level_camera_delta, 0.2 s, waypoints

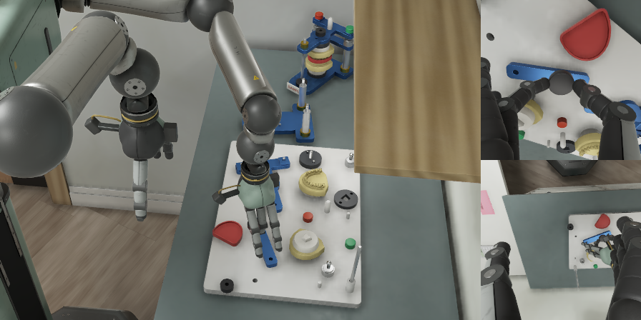R -163 844 821, 0 100 0, 9 0 100, 126, tips 0 -75 145, 23 74 147, 0 74 147, -23 74 147. L 30 1143 982, 1 100 0, -34 0 94, 27, tips 0 24 145, 23 -87 141, 0 -21 146, -23 -86 142. Base. Camera 1223, 0 70 72, 100 0 0

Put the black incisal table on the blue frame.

R500500500500500500500 L499501554501493501485t500488496i500503502m500515495r500501501 B500500500
